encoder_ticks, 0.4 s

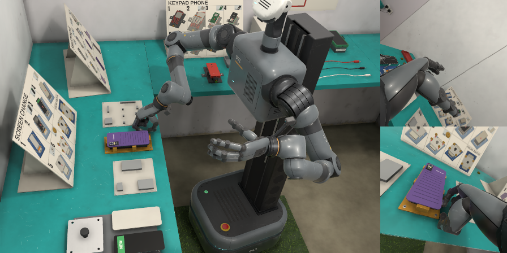R joints 37 58 -67 130 18 -88 109, 488 -125 13, 3 13 -99, 90 -44 -3, 6, tips 17 30 108, 25 62 109, 6 44 75, -13 40 67. L joints -28 25 49 139 -82 44 -123, 392 318 380, 60 -79 10, -80 -60 -1, 96, tips 17 13 122, 29 -106 123, 6 -107 125, -18 -107 121. Torso joints 593. Base. Camera 855 1019 1164, -33 -66 -68, -92 39 7
2465,2707,1285,3529,2255,1052,3283,6,17,30,108,25,62,109,6,44,75,-13,40,67,1732,2338,2606,3635,1115,2543,653,96,17,13,122,29,-106,123,6,-107,125,-18,-107,121,593,0,0,2048

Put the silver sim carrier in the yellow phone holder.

2477,2678,1279,3513,2255,1038,3285,6,17,30,108,25,62,109,6,44,74,-13,40,67,1733,2338,2606,3633,1116,2544,652,96,17,13,122,29,-106,124,6,-107,125,-18,-107,121,593,0,0,2048
